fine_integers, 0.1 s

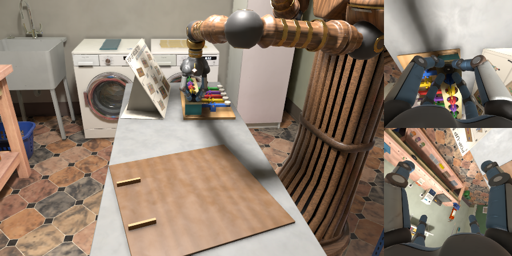R 773 -205 614, 57 3 -82, -1 100 3, 195, tips 0 -110 179, 109 0 179, 0 109 179, -109 0 179. L 560 -143 113, 0 0 -100, 88 48 0, 35, tips 0 27 177, 27 2 178, -3 -28 178, -27 2 177. Base. Camera 897 1077 611, -23 -85 -46, -97 25 3
77349,-20514,61408,25,25329,427,19540,0,-10958,17893,10939,2,17899,1,10941,17898,-10945,2,17896,55981,-14348,11326,15990,27025,49,3522,0,2682,17711,2688,180,17752,-267,-2800,17757,-2718,151,17749,0,0,0

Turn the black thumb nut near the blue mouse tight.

77358,-20525,61420,25,25328,428,19540,0,-10955,17894,10935,1,17900,1,10935,17900,-10935,2,17900,55343,-13825,12333,15826,27132,24,6857,0,4662,17858,4663,75,17901,-60,-4676,17905,-4694,49,17897,2,-24,0
